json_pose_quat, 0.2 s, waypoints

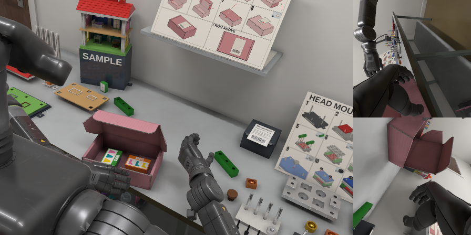R 528 -237 144, 97 -17 -18, 18 98 6, 42, tips 15 18 125, 21 75 126, 4 75 125, -12 76 122, -28 78 109. L 374 -14 28, 75 -1 -66, 0 100 -1, 70, tips 15 -4 125, 21 -89 125, 4 -89 126, -12 -90 122, -27 -89 109. Base. Camera -232 -383 793, 78 25 -58, 39 -91 13
{"right": {"position": [0.528, -0.237, 0.144], "rotation": [0.640, 0.090, 0.762, -0.034], "gripper": 0.042, "thumb": [0.015, 0.018, 0.125], "index": [0.021, 0.075, 0.126], "middle": [0.004, 0.075, 0.125], "ring": [-0.012, 0.076, 0.122], "little": [-0.028, 0.078, 0.109]}, "left": {"position": [0.374, -0.014, 0.028], "rotation": [0.410, -0.001, 0.912, -0.006], "gripper": 0.070, "thumb": [0.015, -0.004, 0.125], "index": [0.021, -0.089, 0.125], "middle": [0.004, -0.089, 0.126], "ring": [-0.012, -0.090, 0.122], "little": [-0.027, -0.089, 0.109]}, "base": [0.000, 0.000, 0.000]}

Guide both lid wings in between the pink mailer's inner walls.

{"right": {"position": [0.527, -0.237, 0.145], "thumb": [0.015, 0.020, 0.124], "index": [0.021, 0.074, 0.126], "ring": [-0.012, 0.076, 0.121], "little": [-0.028, 0.079, 0.110]}, "left": {"position": [0.398, -0.008, 0.029], "rotation": [0.409, -0.003, 0.912, -0.007], "middle": [0.004, -0.090, 0.126], "little": [-0.027, -0.092, 0.108]}, "base": [0.001, 0.000, 0.000]}
